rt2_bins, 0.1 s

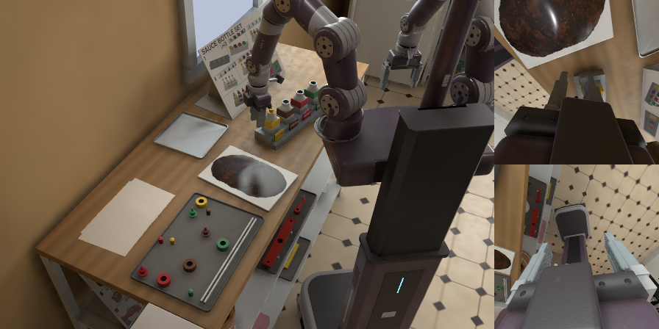R 335 -100 262, 0 0 -100, 0 -100 0, 94. L 308 381 171, 1 -1 -100, 95 32 1, 32. Base. Camera -969 575 1165, 73 -9 -68, -12 -99 0

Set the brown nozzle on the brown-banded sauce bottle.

0 128 128 128 128 128 128 0 109 139 125 128 128 127 169 128 128 128
